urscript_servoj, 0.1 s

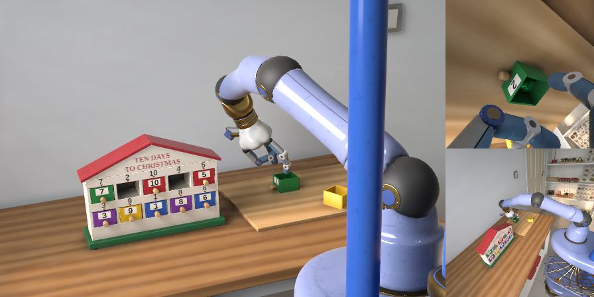R joints -25 58 -30 59 0 70 96, 657 1 71, 0 -43 -90, 1 -90 43, 61, tips 0 29 102, 37 22 147, -38 21 147. Torso joints 475. Base. Camera -856 625 683, 90 -29 -32, -32 -95 -5
servoj([-0.4280, 1.0199, -0.5300, 1.0291, 0.0052, 1.2167, 1.6802])
rq_move(146)
set_thumb([0.000, 0.029, 0.102])
set_index([0.037, 0.022, 0.147])
set_middle([-0.038, 0.021, 0.147])
set_torso([0.475])
set_base([0.000, 0.000, 0.0000])

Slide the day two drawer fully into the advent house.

servoj([-0.4333, 1.0275, -0.5283, 1.0510, 0.0067, 1.1886, 1.6873])
rq_move(147)
set_middle([-0.037, 0.021, 0.147])
set_base([0.000, 0.000, -0.0001])
